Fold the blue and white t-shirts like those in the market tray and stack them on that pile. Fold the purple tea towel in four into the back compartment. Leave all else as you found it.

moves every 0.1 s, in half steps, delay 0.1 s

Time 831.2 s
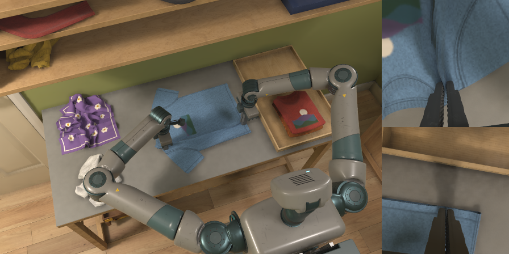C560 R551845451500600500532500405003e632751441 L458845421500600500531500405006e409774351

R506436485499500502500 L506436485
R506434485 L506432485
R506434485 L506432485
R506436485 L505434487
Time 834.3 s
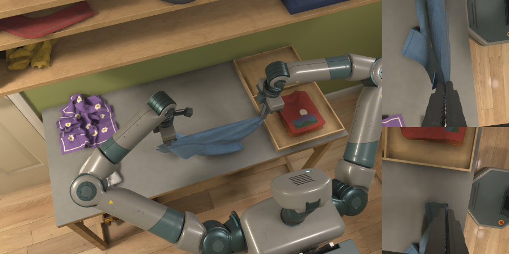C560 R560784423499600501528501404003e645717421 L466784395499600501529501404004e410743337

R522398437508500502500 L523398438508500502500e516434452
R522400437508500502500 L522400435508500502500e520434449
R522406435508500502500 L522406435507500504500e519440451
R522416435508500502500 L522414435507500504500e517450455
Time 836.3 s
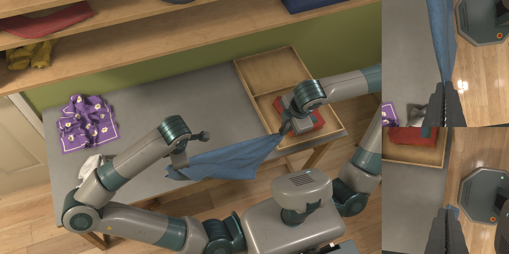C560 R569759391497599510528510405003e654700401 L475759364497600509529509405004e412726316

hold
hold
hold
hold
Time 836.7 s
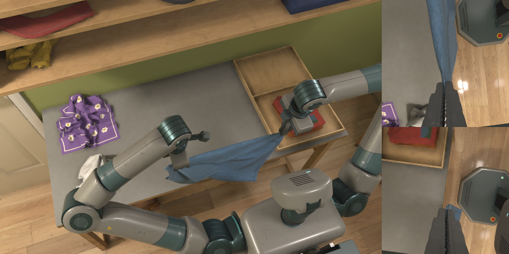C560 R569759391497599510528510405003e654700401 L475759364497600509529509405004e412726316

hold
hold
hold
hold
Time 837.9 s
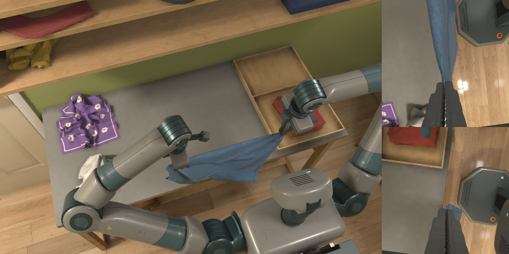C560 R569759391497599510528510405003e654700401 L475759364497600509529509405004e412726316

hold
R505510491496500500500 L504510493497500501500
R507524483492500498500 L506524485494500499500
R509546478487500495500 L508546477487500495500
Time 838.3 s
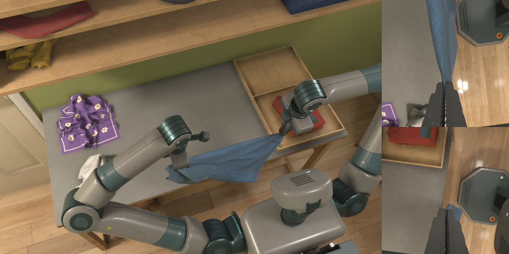C560 R569761390497600508528508404003e654700402 L475760363497600508529508405004e412727316

R510564476483500493500 L509564473483500493500e486528502
R507580481 L508580480485500494500e483534502
R505588491490500497500 L506588489e483536502
R503594499 L503594499e481540502
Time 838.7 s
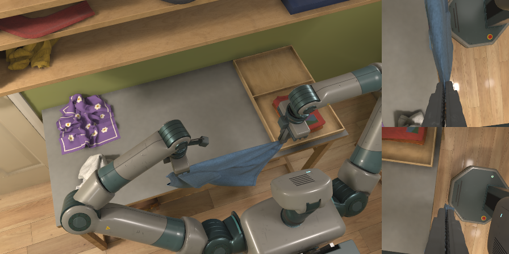C560 R570771388500600501528501404003e653703406 L476770360500600500529500404004e410730316

R500594504 L501594503
R499592506e489528535 L498590508
R497586510e486526531 L496584512
R496576516e487526529 L496576516
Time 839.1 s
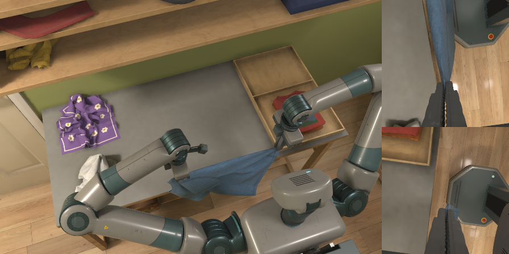C560 R570788389500600499528499404003e650708413 L476787361500600499529499404004e407738317

R494568524e487530534 L495568522
R491562536e486534536 L491560534
R488558545e487538538 L487558547
R485554560e488540536 L483554559
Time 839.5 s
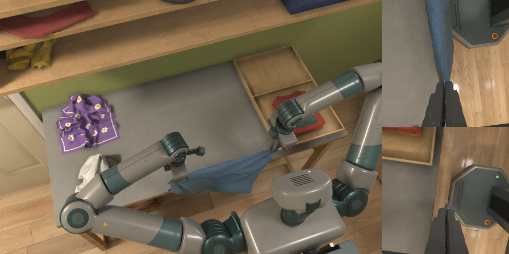C560 R568799394500600499528499404003e647713418 L474798366500600499529499404004e405743320

R480550569 L478552568
R478548577 L476548576
R477546583 L475546582
R475546586 L475544588
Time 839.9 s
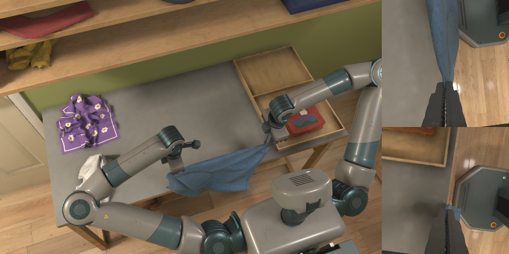C560 R564807406500600499528499404003e645721424 L471807378500600499529499404004e405748326

R474544590e483544532 L474542590e507516551
R474542590e483540529 L473542592e508514549
R474540590e481538528 L472540589e510512550
R475540586e479540527 L474540585
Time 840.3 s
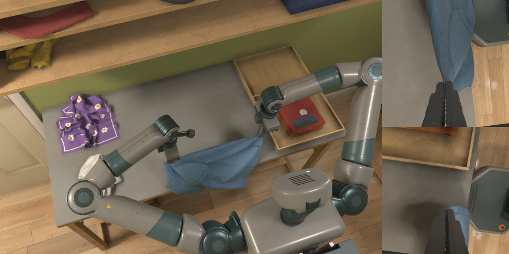C560 R560814421500600499528499404003e642728429 L466814393500600498529498404004e406751334

R477542583e477540526 L475538584
R476540580e476540524 L476538580
R477538578e477538522 L476538580
R477538578e475538523 L477536578
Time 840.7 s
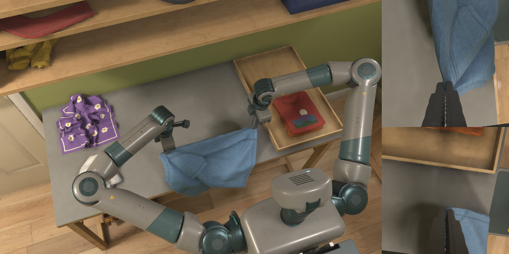C560 R556821434500600499528499404003e639734433 L462821406500600499529499404004e408753341

R477536578e473538522 L476536577
R477536578e471538521 L476534577
R476534580e469538520 L475536579
R476534580e468540519 L476534580
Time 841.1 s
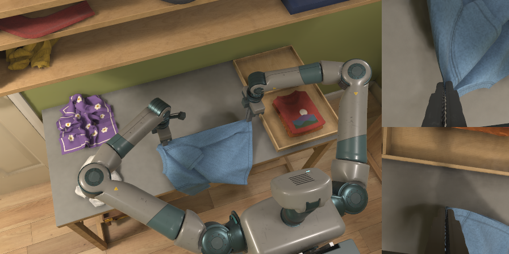C560 R552827447500600499528499404003e634740437 L458827419500600499529499404004e411756349

R476534580e464538517 L476534580
R476534580 L476534580
R476534580 L476534580
R476534580 L476532580
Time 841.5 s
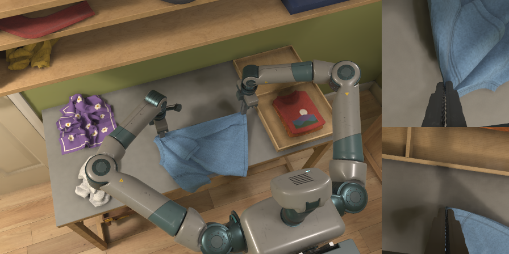C560 R548833461500600499528499404003e628746439 L454833433500600499529499404004e415759358

R477534578 L475534579
R477534578 L476534577e535520559
R477534578 L476536577
R476536580 L476534577
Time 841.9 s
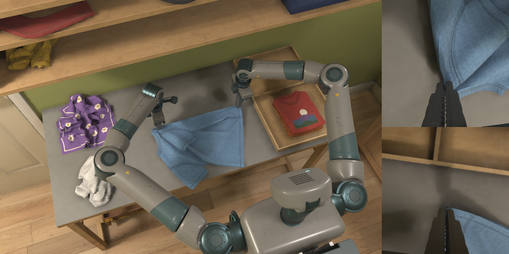C560 R545838472500600499528499404003e623751441 L451838444501600499529499404004e418762364

R477534578 L478534577
R480530564 L481528567
R486522549 L486522549
R492512528 L492510529
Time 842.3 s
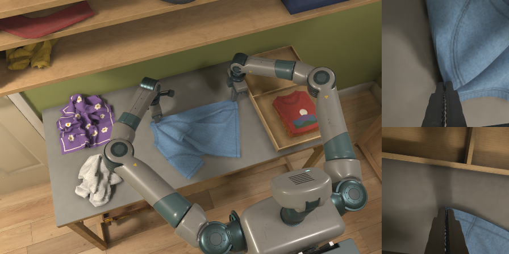C560 R541844485500600499528499404003e613759443 L447844457501600499529499404004e426767375

hold
hold
R502500501502500501500
L500502500
hold
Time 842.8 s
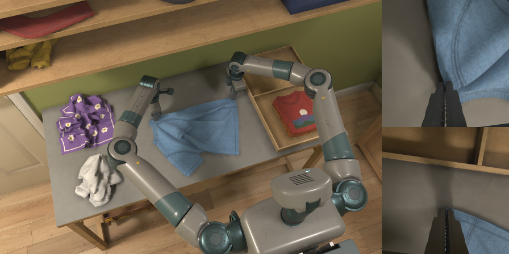C560 R540845487500600499528499404003e612760443 L446844459500600499529499404004e427767376

R500498500500500500510
hold
hold
R501498498
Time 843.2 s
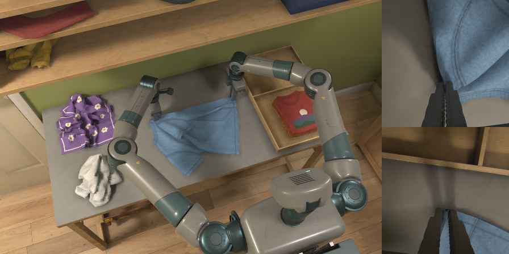C560 R540845487500600499528499404013e612760443 L446845459500600499529499404004e427767376

hold
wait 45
R501494498500500500519
R502488496500502500500
R504476493502506501515
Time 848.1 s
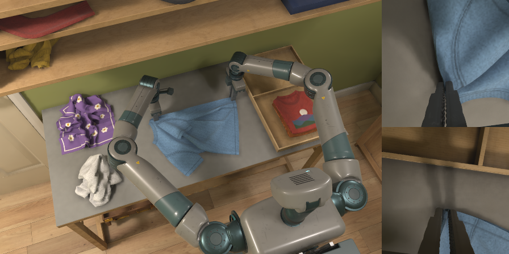C560 R540844487500600499528499404032e612760443 L446845459500600499529499404004e427767376

R505460487502512501500
R507456479500516500500
R507466470500520500500e510470494
R507484461500524500500
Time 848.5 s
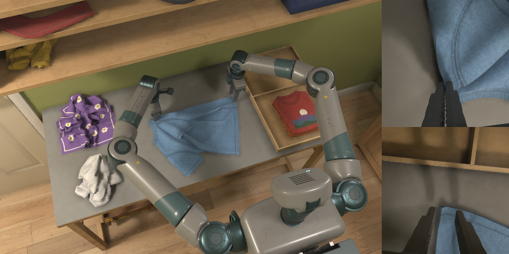C560 R541839485500600500522500403036e614756442 L446844459500600499529499404004e427767376

R504498448500526500500
R502504445498524499500
R499506450498520499500
R499506463
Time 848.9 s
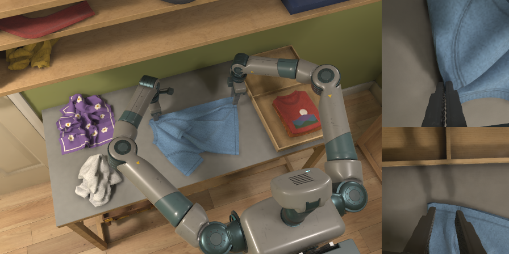C560 R541838477500600500509500400036e617752441 L446844459500600499529499404004e427768376

hold
R501500489499502502500
hold
hold
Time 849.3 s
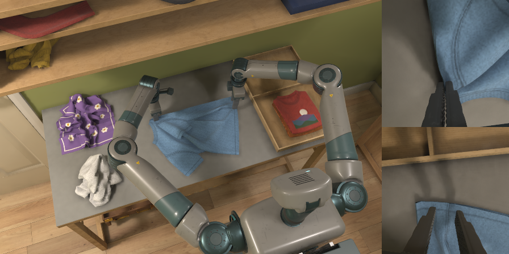C560 R541839474500600500505500400036e618752441 L446845459500600499529499404004e427768376

hold
hold
hold
R500500500
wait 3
R501506498
R502512496
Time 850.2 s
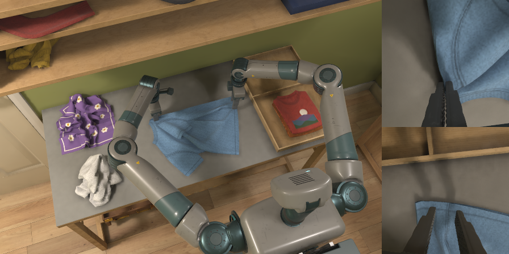C560 R541839474499600499505500400036e618752441 L446845459500600499529499404004e427768376

R502518496501500498500
R502520496
R500520496
R501520494
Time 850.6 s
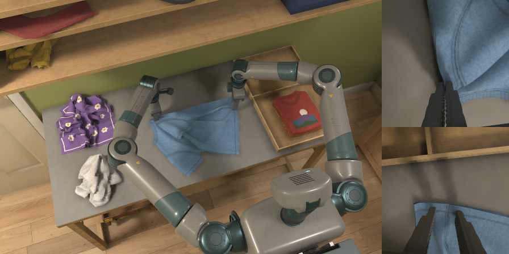C560 R541842474500600500505500400036e617753442 L446845459500600499529499404004e427768376

R502514496
R502508496
hold
hold
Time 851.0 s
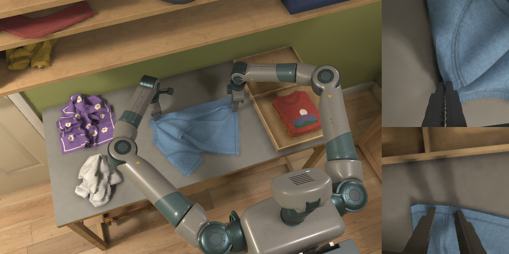C560 R541845473500600500505500400036e617755442 L446845459500600499529499404004e427768376

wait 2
R501500498
R501504498
R501506498
R503508499
R503506499
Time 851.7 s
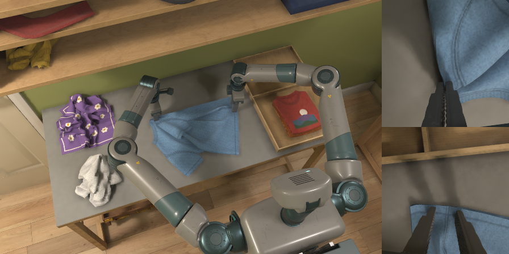C560 R541845473500600500505500400036e617755442 L446845459500600499529499404004e427768376

R503508499500500500496
hold
R501506498
R501506498500500500497
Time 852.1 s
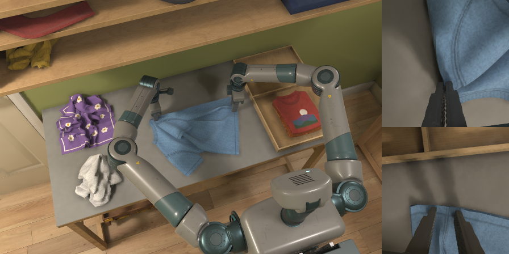C560 R541845473500600500505500400032e617755442 L446844459500600499529499404004e427768376

hold
R503504499
R503504499500500500496
hold
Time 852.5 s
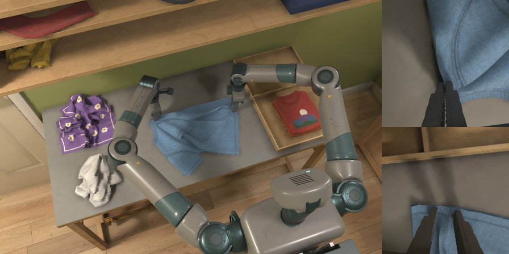C560 R541845473500600500505500400026e617755442 L446845459500600499529499404004e427768376

R501506498500500500495
hold
R501504498500500500497
hold
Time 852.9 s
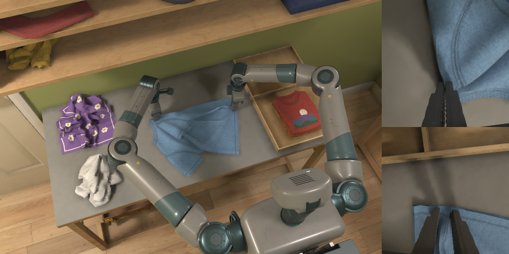C560 R541845473500600500505500400020e617755442 L446844459500600499529499404004e427768376

R503504499500500500496
hold
R503506499500500500494
hold
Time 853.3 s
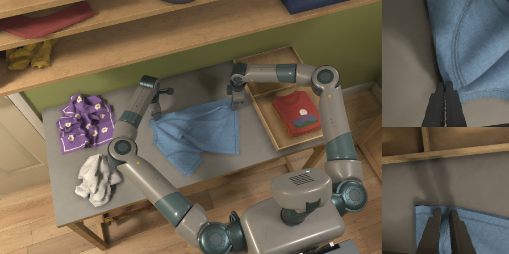C560 R541845473500600500505500400011e617755442 L446845459500600499529499404004e427768376

R501504498500500500497
hold
hold
R503506499
hold
R503504499
hold
hold
R501506498
hold
R501504498
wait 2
R503506499
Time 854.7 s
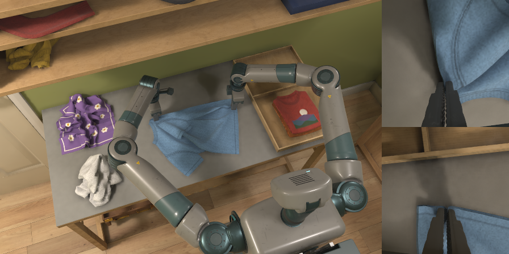C560 R541845473500600500505500400006e617755442 L446844459500600499529499404004e427768376

hold
hold
R501504498
hold
hold
hold
R503506499
hold
R503504499
hold
hold
R501506498
hold
R501504498
L501502498
hold
R503506499
hold
R503504499
hold
hold
R501506498
hold
hold
R503504499
hold
hold
hold
R501506498
hold
hold
R503504499
hold
hold
hold
R501506498
hold
hold
R503504499
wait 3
R501506498
hold
hold
R502494501
R503482506500498500500
R502462514500494500500
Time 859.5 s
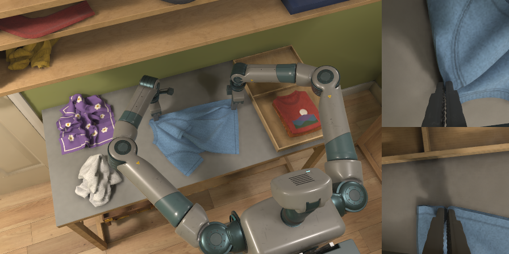C560 R541845473500600500505500400006e617755442 L446845459500600499529499404004e427768376

R501446523500492500495
R498444530500490500500
R498454535500490500500
R496472543500490500500
